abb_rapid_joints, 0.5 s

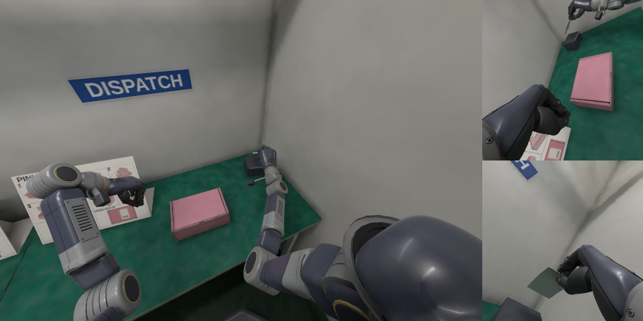R joints -18 30 63 69 102 -29 -127, 672 -394 1002, 87 -24 -42, 41 -11 91, 0, tips 15 43 123, 21 52 126, 4 53 124, -12 48 120, -28 51 109. L joints -1 47 12 79 23 -106 -50, 568 161 1025, -2 3 -100, -60 80 3, 0, tips 14 -40 124, 22 -49 125, 4 -49 125, -12 -51 122, -27 -53 109. Torso joints 645. Base. Camera 112 -35 1515, 69 -31 -65, -41 -91 0
T_ROB_R: MoveAbsJ [-17.7,29.9,62.7,68.7,101.6,-29.2,-126.8], vmax, fine, tool0;
T_ROB_R: g_MoveTo 0.0;
T_ROB_R: Set_thumb [15.5,42.5,123.3];
T_ROB_R: Set_index [21.5,52.3,125.6];
T_ROB_R: Set_middle [3.6,53.5,124.2];
T_ROB_R: Set_ring [-11.7,47.8,120.0];
T_ROB_R: Set_little [-27.9,50.5,109.2];
T_ROB_L: MoveAbsJ [-1.5,47.1,11.6,79.5,22.6,-106.2,-50.4], vmax, fine, tool0;
T_ROB_L: g_MoveTo 0.0;
T_ROB_L: Set_thumb [13.8,-39.8,123.7];
T_ROB_L: Set_index [21.6,-48.7,125.0];
T_ROB_L: Set_middle [4.1,-49.1,124.9];
T_ROB_L: Set_ring [-12.0,-51.0,121.7];
T_ROB_L: Set_little [-27.1,-52.9,109.4];
Set_torso [645.4];
Set_base [0.0,0.0,0.0];

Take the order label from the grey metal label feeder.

T_ROB_R: MoveAbsJ [-14.2,22.3,50.5,80.1,75.3,-27.4,-91.5], vmax, fine, tool0;
T_ROB_R: Set_thumb [17.4,58.6,117.2];
T_ROB_R: Set_index [19.9,40.0,120.5];
T_ROB_R: Set_middle [4.0,48.9,121.9];
T_ROB_R: Set_ring [-11.7,48.6,120.0];
T_ROB_L: MoveAbsJ [-1.5,47.0,11.6,79.5,22.6,-106.3,-50.4], vmax, fine, tool0;
T_ROB_L: Set_thumb [13.9,-43.3,122.2];
T_ROB_L: Set_index [21.9,-50.2,125.2];
T_ROB_L: Set_middle [3.9,-49.5,124.1];
T_ROB_L: Set_ring [-12.0,-51.6,121.6];
T_ROB_L: Set_little [-27.1,-53.6,109.4];
